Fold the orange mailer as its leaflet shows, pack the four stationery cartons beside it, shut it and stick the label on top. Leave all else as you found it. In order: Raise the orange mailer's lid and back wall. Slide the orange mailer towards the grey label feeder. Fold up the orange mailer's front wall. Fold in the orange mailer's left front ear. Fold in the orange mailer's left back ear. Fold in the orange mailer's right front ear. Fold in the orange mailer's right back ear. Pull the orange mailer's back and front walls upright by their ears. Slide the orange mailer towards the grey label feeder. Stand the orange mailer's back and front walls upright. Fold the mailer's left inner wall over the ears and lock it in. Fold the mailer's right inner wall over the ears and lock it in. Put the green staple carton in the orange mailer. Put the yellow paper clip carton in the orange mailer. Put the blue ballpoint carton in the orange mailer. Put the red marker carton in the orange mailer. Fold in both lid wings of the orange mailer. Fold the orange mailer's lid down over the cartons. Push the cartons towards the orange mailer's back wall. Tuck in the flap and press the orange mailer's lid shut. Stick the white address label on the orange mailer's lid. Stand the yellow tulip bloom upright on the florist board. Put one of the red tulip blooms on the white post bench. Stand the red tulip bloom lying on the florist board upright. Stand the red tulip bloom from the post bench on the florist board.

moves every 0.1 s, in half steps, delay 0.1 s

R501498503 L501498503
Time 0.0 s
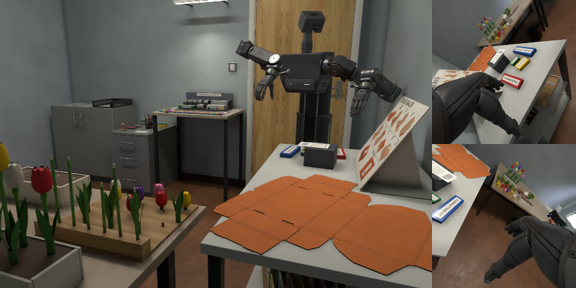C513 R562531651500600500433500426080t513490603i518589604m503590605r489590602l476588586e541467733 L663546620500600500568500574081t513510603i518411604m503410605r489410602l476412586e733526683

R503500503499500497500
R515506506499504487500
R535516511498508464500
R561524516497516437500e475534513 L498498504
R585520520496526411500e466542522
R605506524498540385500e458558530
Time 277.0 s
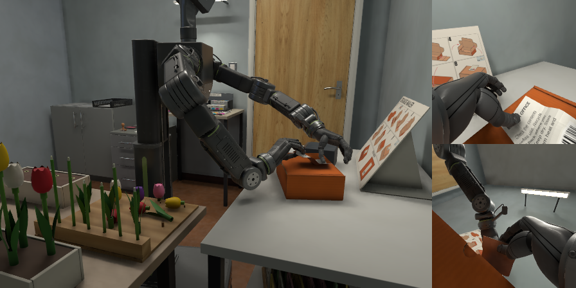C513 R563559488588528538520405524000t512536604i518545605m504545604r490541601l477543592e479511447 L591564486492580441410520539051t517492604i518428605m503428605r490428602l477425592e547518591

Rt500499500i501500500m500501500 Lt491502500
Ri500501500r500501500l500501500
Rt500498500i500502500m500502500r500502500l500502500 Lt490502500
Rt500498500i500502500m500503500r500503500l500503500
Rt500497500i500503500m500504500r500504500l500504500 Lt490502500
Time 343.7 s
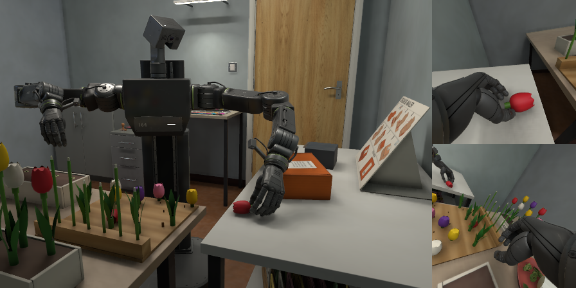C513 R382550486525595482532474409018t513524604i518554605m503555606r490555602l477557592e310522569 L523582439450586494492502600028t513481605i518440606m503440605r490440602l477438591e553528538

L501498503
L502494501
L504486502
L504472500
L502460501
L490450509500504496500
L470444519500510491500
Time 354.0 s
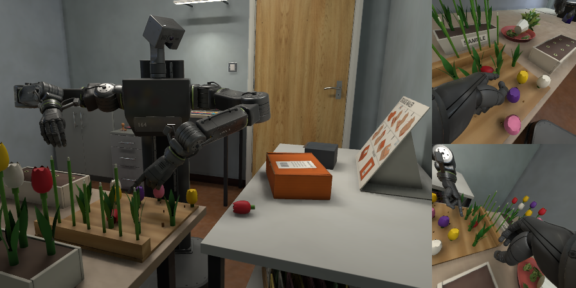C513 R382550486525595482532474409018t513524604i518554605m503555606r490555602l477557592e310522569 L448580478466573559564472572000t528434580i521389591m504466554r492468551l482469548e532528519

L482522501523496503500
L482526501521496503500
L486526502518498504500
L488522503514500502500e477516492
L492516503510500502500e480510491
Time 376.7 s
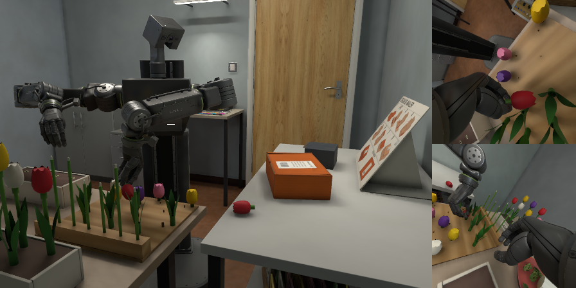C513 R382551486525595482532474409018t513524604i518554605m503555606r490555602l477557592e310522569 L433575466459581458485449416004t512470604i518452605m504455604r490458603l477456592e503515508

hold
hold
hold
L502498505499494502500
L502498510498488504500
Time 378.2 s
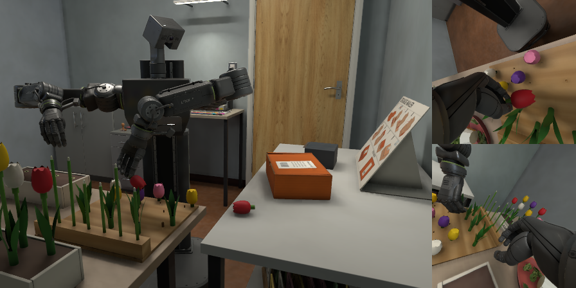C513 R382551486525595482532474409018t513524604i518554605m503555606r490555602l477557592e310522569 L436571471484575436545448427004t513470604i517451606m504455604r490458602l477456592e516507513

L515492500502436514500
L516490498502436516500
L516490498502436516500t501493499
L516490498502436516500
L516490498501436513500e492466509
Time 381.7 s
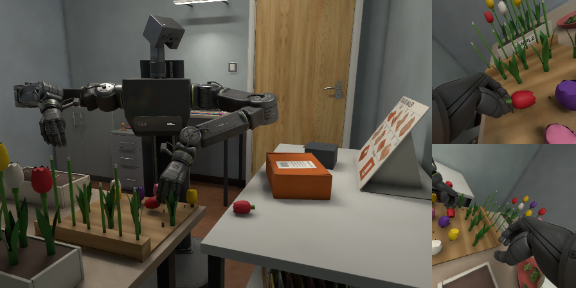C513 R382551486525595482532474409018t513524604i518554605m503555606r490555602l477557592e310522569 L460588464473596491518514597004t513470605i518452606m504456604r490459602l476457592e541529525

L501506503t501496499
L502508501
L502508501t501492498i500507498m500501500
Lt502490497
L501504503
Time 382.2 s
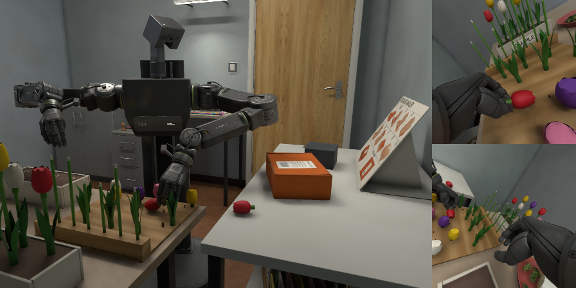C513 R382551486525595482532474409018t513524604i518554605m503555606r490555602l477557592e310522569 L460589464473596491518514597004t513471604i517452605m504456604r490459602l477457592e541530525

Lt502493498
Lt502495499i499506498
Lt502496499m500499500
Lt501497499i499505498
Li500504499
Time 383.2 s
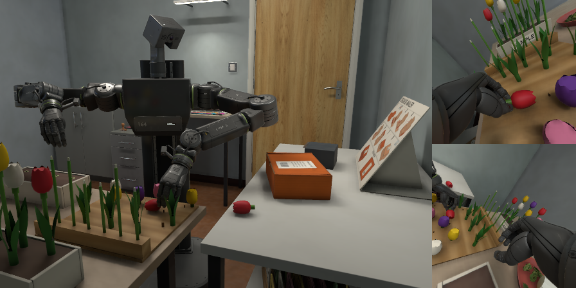C513 R382551486525595482532474409018t513524604i518554605m503555606r490555602l477557592e310522569 L460590464473596491518515597005t513470605i518451606m504455605r490459602l476457592e541531525

L502506501
L501504503i500503499
L501502503t501498500
hold
hold
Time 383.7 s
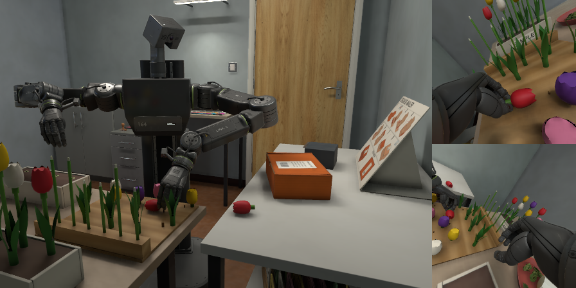C513 R382551486525595482532474409018t513524604i518554605m503555606r490555602l477557592e310522569 L460592464473596491518514597005t513471605i518451606m504455605r490459602l476457592e541532525

Li499502499
hold
Lt500498499
Lt500499500i500501500
Lt500501500i501500500m500499500r500499500l500499500
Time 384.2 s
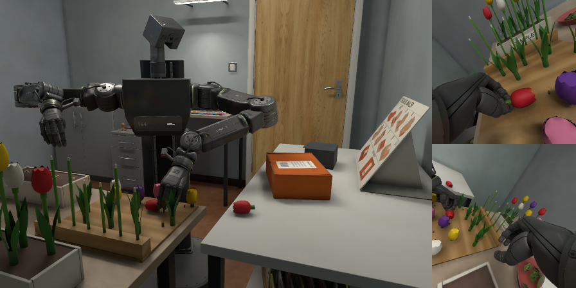C513 R382551486525595482532474409018t513524604i518554605m503555606r490555602l477557592e310522569 L460592464473596491518514597006t513471605i517451606m504455605r490459602l477457592e541532525

Lt500502500i501499500m500498500r500498500l500498500
Lt500502500i500498500m500497500r500497500l500497500
Lt500503500i500497500m500497500r500497500l500497500
Lt500505500i500495500m500493500r500493500l500492500
Lt500508499i500491499m500489500r500484500l500486500
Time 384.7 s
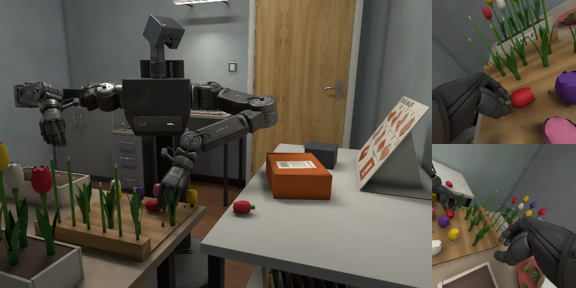C513 R382551486525595482532474409018t513524604i518554605m503555606r490555602l477557592e310522569 L460592464473596491518514597011t512474605i518449606m504452605r490456602l477455592e541532525

Lt500512499i500487499m500486500r500481500l500481500
Lt500513499i499486499m500485500l500485500
Lm500489500r500489500l501489500
Li500495500r500493500l501493500
hold
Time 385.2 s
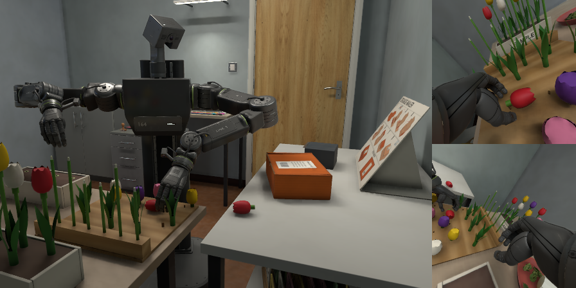C513 R382551486525595482532474409018t513524604i518554605m503555606r490555602l477557592e310522569 L460592464473596491518515597043t512488604i518433605m503434605r490436602l476433592e541532525

hold
hold
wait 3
L498498504500500491500
L494498504498502479500e477480479
L487498505496504465500
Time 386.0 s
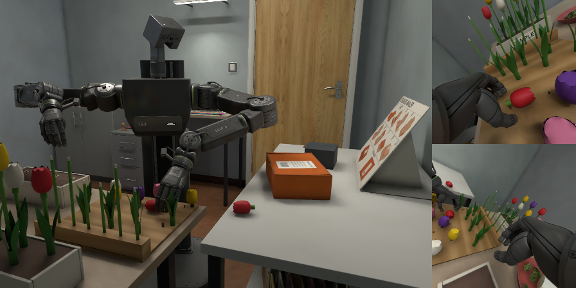C513 R382551486525595482532474409018t513524604i518554605m503555606r490555602l477557592e310522569 L460592464474596491518514597047t512491604i518431605m503431605r489431602l477429592e540531525

L482498505493506456500
L480496506494506449500
L479498508494506445500
L479500508495508443500e419470456
L479502508494508445500e415468460
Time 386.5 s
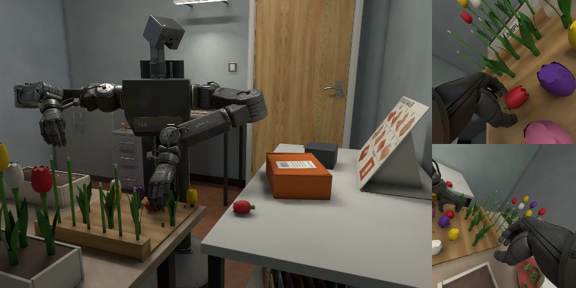C513 R382551486525595482532474409018t513524604i518554605m503555606r490555602l477557592e310522569 L458592465506599487526511596047t512491604i518431605m503431605r490431602l477429592e529526517

L479502508493508447500e401454463
L481504509494506449500e394446468
L486502507495504456500e405452478
L489500504496504465500e425466487
L494502504498502475500
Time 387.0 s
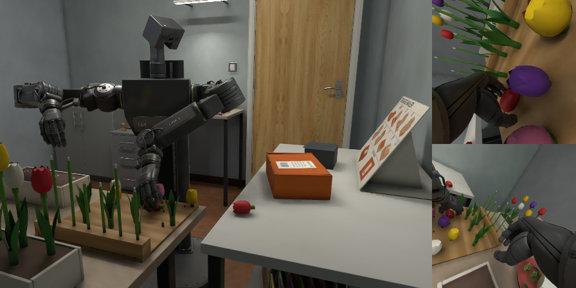C513 R381551486525595482532474409018t513524604i518554605m503555606r490555602l477557592e310522569 L454592466546587481534503594047t512491604i518431605m503431605r490431602l477429592e508516509

L497502503499502482500
hold
hold
L501498503498500499500
hold
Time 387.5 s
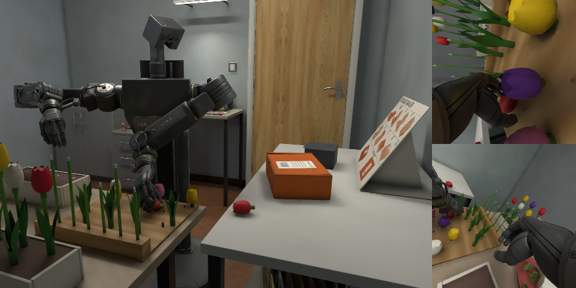C513 R382551486525595482532474409018t513524604i518554605m503555606r490555602l477557592e310522569 L454593466554582480535500594047t512491604i518431605m503431605r490431602l477429592e501514508

hold
L501500503t500496500i500503500m500503500r500503500l500501500
L501502503t500494500i500505500m500505500r500505500l500507500
Li500505500m500505500r500505500l500509499
Lt500495500i500505500m500505500r500506500l500502499
Lt500496500i500504500m500505500l500503500
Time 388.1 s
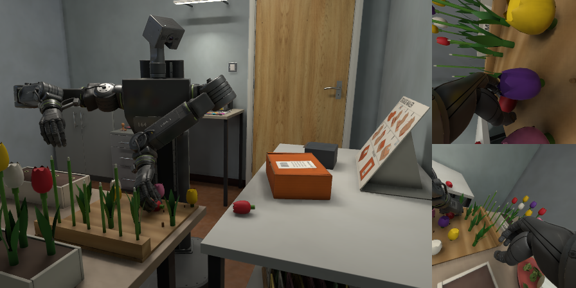C513 R381551486525595482532474409018t513524604i518554605m503555606r490555602l477557592e310522569 L453593467554581479535500594038t512486604i518435605m503435605r490435603l477435592e501514508

Li500504500
Lt500499500i500501500m500501500r500504500l500506500
Lt501494499i500502499
Lt501493499
Lt501493499i499504500m500502499r500503500l500502500
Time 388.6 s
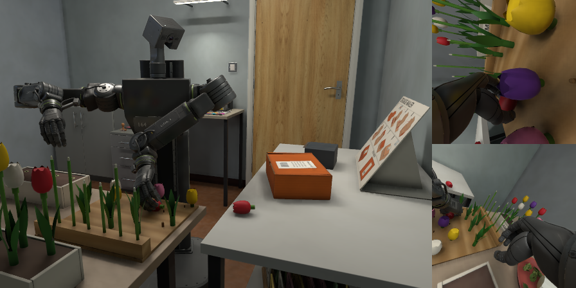C513 R381551486525595482532474409018t513524604i518554605m503555606r490555602l477557592e310522569 L453593467554581479535500594032t512484604i518439605m504439605r490441603l477440592e501514508

Lm500503499
hold
Lt500494499i500505499l500501500
hold
L503494503501502503500
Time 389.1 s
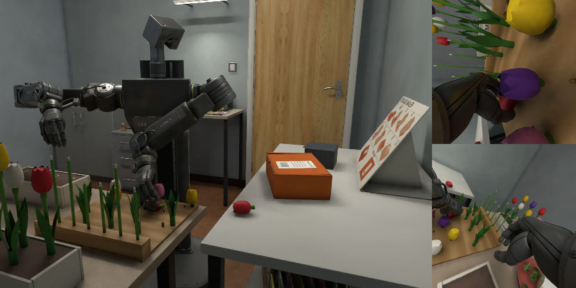C513 R381551486525595482532474409018t513524604i518554605m503555606r490555602l477557592e310522569 L453593467554581479535500594030t513482604i517439605m503440605r490445602l477443592e501514508

L504488506504504506500
L505480509507506510500
L507472510508508512500
L512462512511508520500
L520456515511510529500
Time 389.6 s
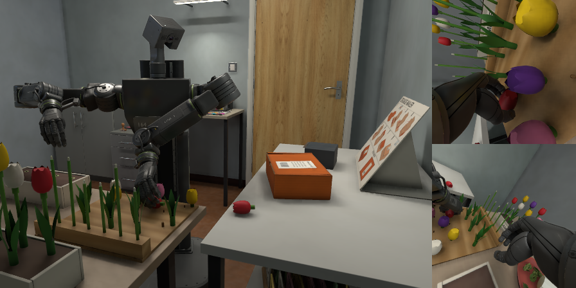C513 R382551486525595482532474409018t513524604i518554605m503555606r490555602l477557592e310522569 L454590468550585480538499592030t512482604i518439605m503440605r490445602l477443592e505512509

L528452517511508540500e598478535
L533456515509504548500e608490543
L532464512508498552500e604504546
L526472509506494551500e592518545
L518480508504490550500e574522541
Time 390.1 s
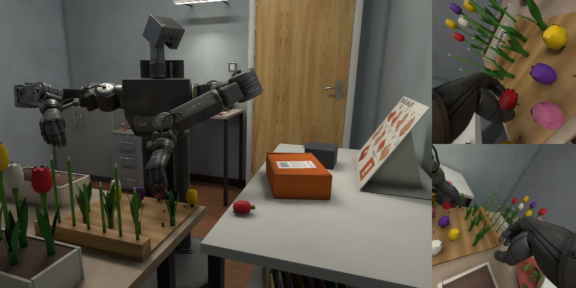C513 R382550486525595482532474409018t513524604i518554605m503555606r490555602l477557592e310522569 L458581471522597486542504591030t512482604i518439605m503440605r490445602l477443592e526509517

L512484507504486550500e564530537
L503488508504484550500
L497490507505482548500
L491494505503480547500
L487496501505480548500
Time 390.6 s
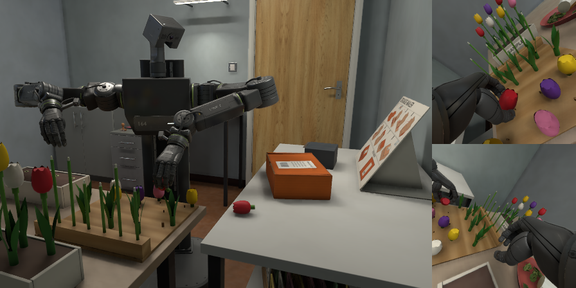C513 R382550486525595482532474409018t513524604i518554605m503555606r490555602l477557592e310521569 L459578472485598489529515595030t512482604i518439605m503440605r490445602l477443592e540516525

L484500497506478546500
L484504493508478547500
L483510488510478546500
L485516485510480546500e505554509
L486526483512484547500e502558510
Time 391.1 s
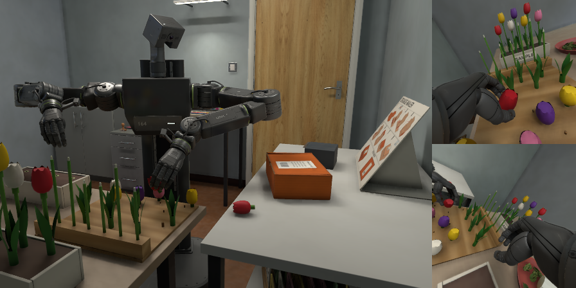C513 R382551486525595482532474409018t513524604i518554605m503555606r490555602l477557592e310521569 L454578471453588489507516599030t512482604i518439605m503440605r490445602l477443592e544527528

L486532478512486547500e501564512
L485536480511490544500e494562508
L485536485509492539500
L487532490508496532500
L488526493505498524500
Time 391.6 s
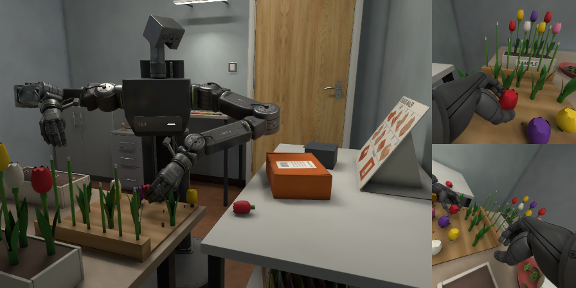C513 R382550486525595482532474409018t513524604i518554605m503555606r490555602l477557592e310522569 L450583467430570491494507600030t512482604i518439605m503440605r490445602l477443592e544540530

L491518496504500517500
L494514499503500512500
L497508501501500507500
hold
hold
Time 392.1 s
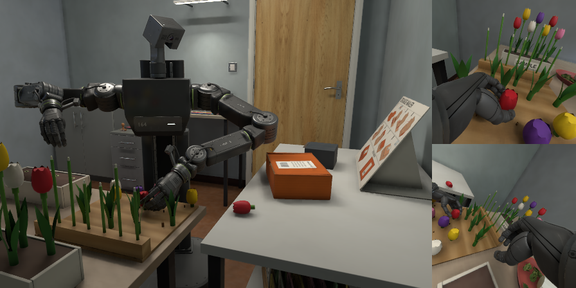C513 R382551486525595482532474409018t513524604i518554605m503555606r490555602l477557592e310522569 L447588465419559493492502600030t512482604i518439605m503440605r490445602l477443592e542547531

hold
L500502500
L500506500
L501508503
L501508503
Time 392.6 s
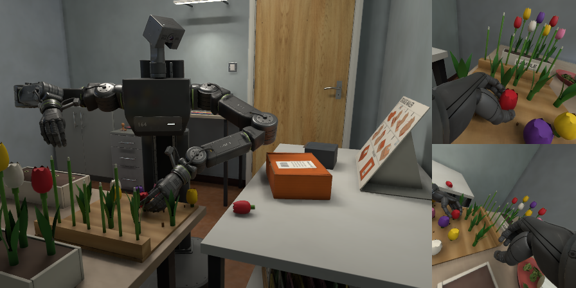C513 R382551486525595482532474409018t513524604i518554605m503555606r490555602l477557592e310522569 L447589465419558493492502600030t512482604i518439605m503440605r490445602l477443592e542548531

hold
L501504503
hold
hold
Lt499494499m500502500
hold
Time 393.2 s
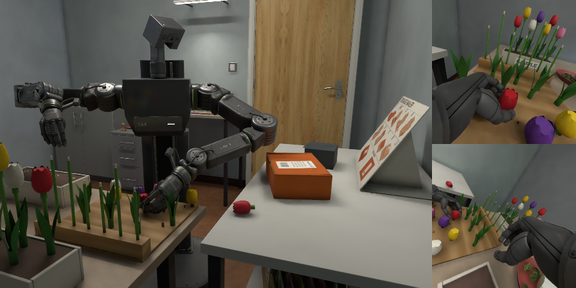C513 R382550486525595482532474409018t513524604i518554605m503555606r490555602l477557592e310522569 L447590465419558492492502600030t513482604i518439605m503440605r490445602l477443592e542549532

hold
Lt499497500i500502500m500501500
Lt501500500i500501500m500500499
Lt500501500i500499500m500499500r500499500l500499500
Lt500502500i500498500m500498500r500498500l500498500
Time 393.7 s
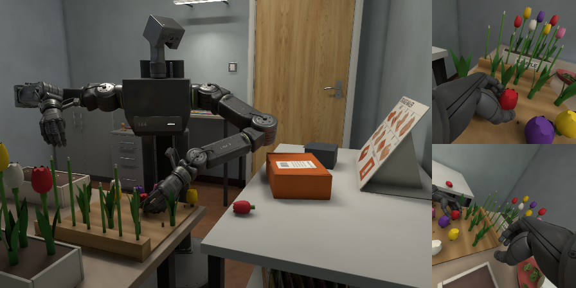C513 R382551486525595482532474409018t513524604i518554605m503555606r490555602l477557592e310522569 L447590465419558492492502600031t513482604i518438605m503439605r490445602l477443592e542549532

Lt499502500i500497500m500497500r500497500l500497500
Lt500503500i500497500m500497500r500496500l500496500
Lt500508500i500493500m500492500r500489500l500488500
Lr500489500l500486500
Lr500490500l499487499
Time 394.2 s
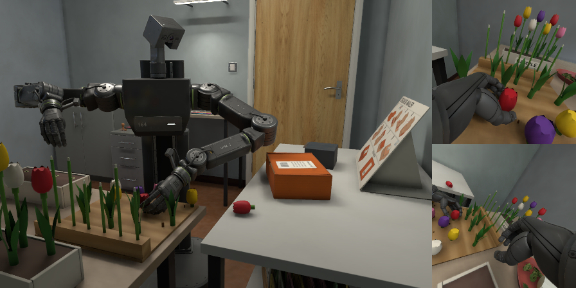C513 R382551486525595482532474409018t513524604i518554605m503555606r490555602l477557592e310522569 L447591465419558493492502600040t513487604i518434605m503435605r490439603l477437592e542549532

Ll500494499
Ll500499500
Ll500502500
hold
Ll500501500
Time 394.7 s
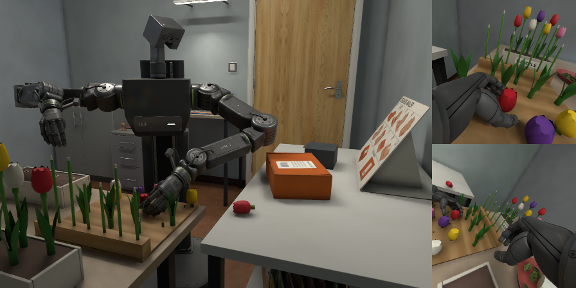C513 R382551486525595482532474409018t513524604i518554605m503555606r490555602l477557592e310522569 L447591465419558493492502600050t513492604i518430605m503430605r489429603l477427591e542549532

hold
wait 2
L504492502
L506486501
L510480502
L512474503
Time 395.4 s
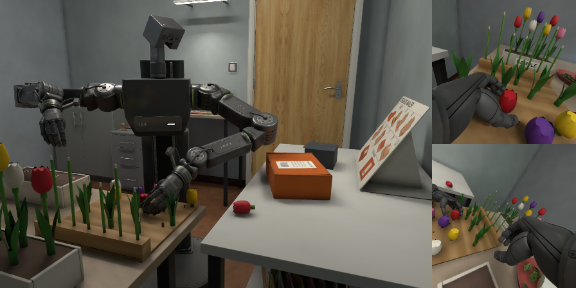C513 R382551486525595482532474409018t513524604i518554605m503555606r490555602l477557592e310522569 L448589465419558493492502600050t513492604i518430605m503430605r489429603l477427591e542548532

L516468503
L518460504
L523452508
L527446514501500498500
L535444531500502485500e529430513
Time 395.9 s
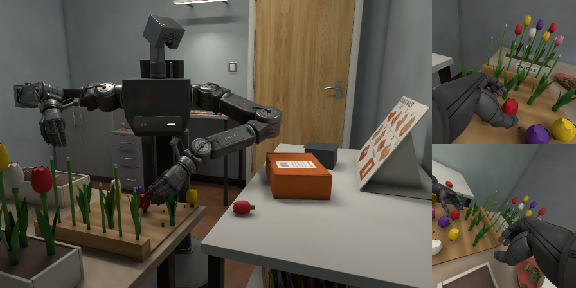C513 R382551486525595482532474409018t513524604i518554605m503555606r490555602l477557592e310522569 L452581466419558492492502600050t513492604i518430605m503430605r489429603l477427591e546542533

L540444544501502468500e529408513
L549452541499506452500e522396510
L556462527497510442500
L561474505493512436500
L562480488491510435500
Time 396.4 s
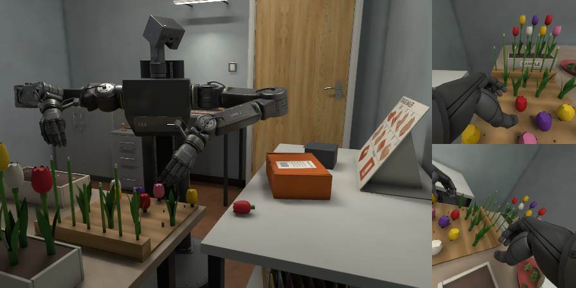C513 R382551486525595482532474409018t513524604i518554605m503555606r490555602l477557592e310522569 L462572472439579494496505600050t513492604i518430605m503430605r489429603l477427591e552524536

L563486475490508432500
L565490467490506434500e477444483
L566494464490502434500
L568496460490500434500
L569502458492498433500
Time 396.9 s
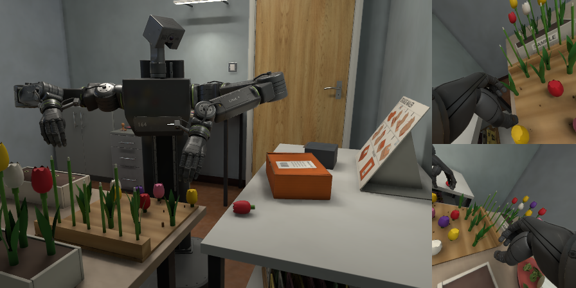C513 R382550486525595482532474409018t513524604i518554605m503555606r490555602l477557592e310522569 L478570466484598489505512599050t513492604i518430605m503430605r489429603l477427591e549511534

L571506453495498432500
L574512447499498434500e453472464
L576518442503500434500
L573518438505502439500
L569516438506502446500e455506463
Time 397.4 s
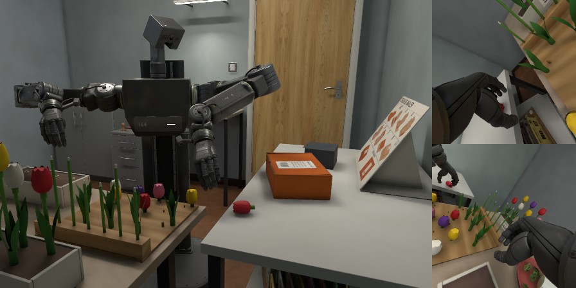C513 R382551486525595482532474409018t513524604i518554605m503555606r490555602l477557592e310522569 L495573454533594488511509599050t513492604i518430605m503430605r489429603l477427591e540505528

L561512446507502455500e469520471
L554510456504504462500
L546508466502504470500
L538506473500502476500
L531504479499502482500
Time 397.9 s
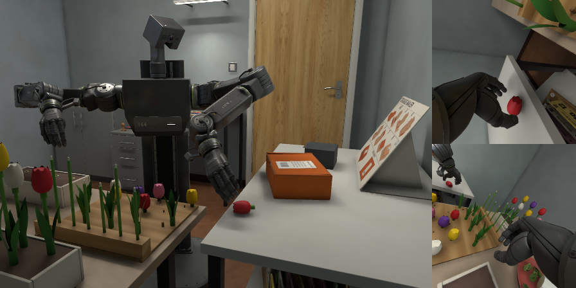C513 R382551486525595482532474409018t513524604i518554605m503555606r490555602l477557592e310522569 L509575444560580490515501599050t513492604i518430605m503430605r489429603l477427591e534507522

L523502482500502485500
L516500489
L508500497500500496500
hold
hold
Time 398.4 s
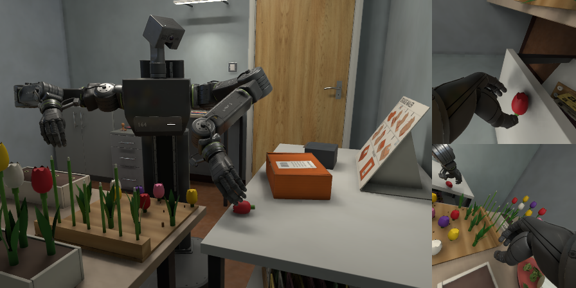C513 R382551486525595482532474409018t513524604i518554605m503555606r490555602l477557592e310522569 L513575440566575490515500599050t513492604i518430605m503430605r489429603l477427591e532508520

L504506502500494500500
L507514503500486500500
L511520505498482499500
L514524504498484499500
L515524505500488500500
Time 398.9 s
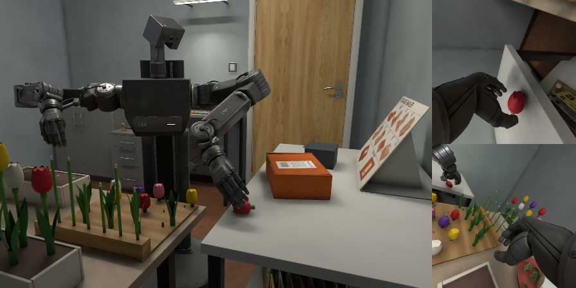C513 R382551486525595482532474409018t513524604i518554605m503555606r490555602l477557592e310522569 L514578441567574495508500600050t513492604i518430605m503430605r489429603l477427591e530510519

L514522504500492500500
L510516502
L508512501
hold
hold
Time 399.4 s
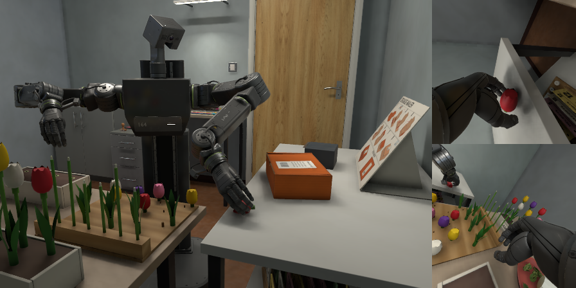C513 R382551486525595482532474409018t513524604i518554605m503555606r490555602l477557592e310522569 L516582441567574498503500600050t513492604i518430605m503430605r489429603l477427591e530513518

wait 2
L502500501t500494500i500506500m500505500r500505500l500507500
L500502500t500489500i500511500m500511500r500511500l500511500
Lt500495500i500502500m500501500r500506499l500506500
Lt500499500i500501500m500501500r500501499
Lt500497500i500503500m500503500r500503500l500502500
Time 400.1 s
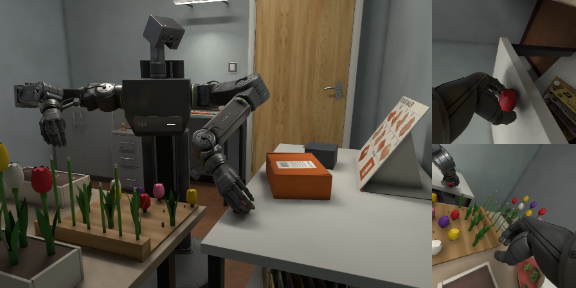C513 R382551486525595482532474409018t513524604i518554605m503555606r490555602l477557592e310522569 L517582441567574498503500600035t513485604i518437605m503437605r489437602l477436592e530513518

Lm500505500
Lt500496500m500504500
Lt500496500m500500499r500505500l500505500
Lt500493499i499504499m500501500
hold
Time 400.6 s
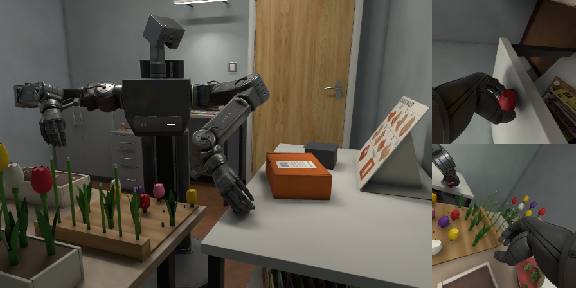C513 R382551486525595482532474409018t513524604i518554605m503555606r490555602l477557592e310522569 L516582441567574498503500600032t513483605i518439606m503439605r490440602l477438592e530513518

Lt501492499i500506499m500502500r500503500l500503500
Lm500503499
hold
hold
L501492503t500494499i499505499m500502500
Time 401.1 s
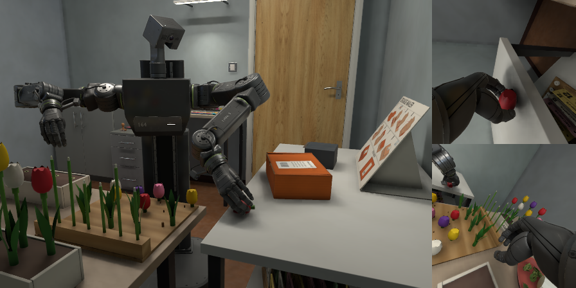C513 R382551486525595482532474409018t513524604i518554605m503555606r490555602l477557592e310522569 L516582441567574498503500600030t513482605i518439605m503440605r490445602l477444592e530513518

L499482502t500495499i499504499m500501500
L497474503t500496499
L493468506501500503500i500503500e500478504
L484466512500502509500
L472464523504504517500t501493499i500505500
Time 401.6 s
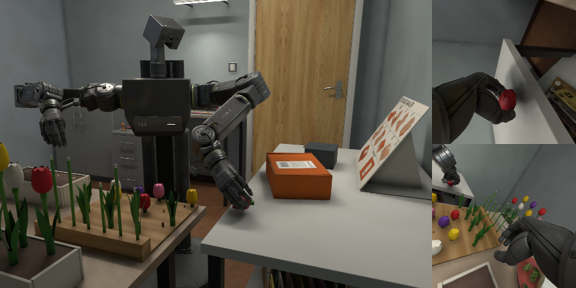C513 R382551486525595482532474409018t513524604i518554605m503555606r490555602l477557592e310522569 L516580441567574498503500600031t512483605i517439605m503440605r490445602l477444592e530511518

L457464533506508527500i500505499
L444462543505508537500m500502500r500501500l500501500
L436464551504508545500t501495499
L433468553503508552500t500496499i500504499
L429474556504508554500e541492536
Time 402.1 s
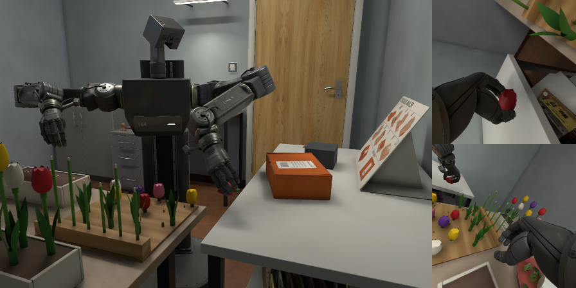C513 R382551486525595482532474409018t513524604i518554605m503555606r490555602l477557592e310522569 L505571448549587497508498600030t513482605i518439606m503440605r490446602l477444592e536506524

L427480555505506557500
L427486557510506557500t501493499
L427492557512508558500t501491499i500505499m500502499
L428500558512510558500
L430506559514512558500
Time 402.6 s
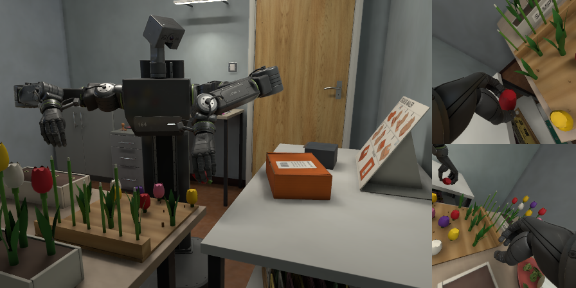C513 R382551486525595482532474409018t513524604i518554605m503555606r490555602l477557592e310522569 L488568460510599500515498599030t513482604i518440605m503440605r490446602l477445592e544507531

L431516557514516557500t501493499
L434524552515518555500i499504500
L439534545515520555500t501494499e514546508
L443542534515520555500t500495499e509550504
L449552517515520555500t500496499i500504499m500501500e499562493
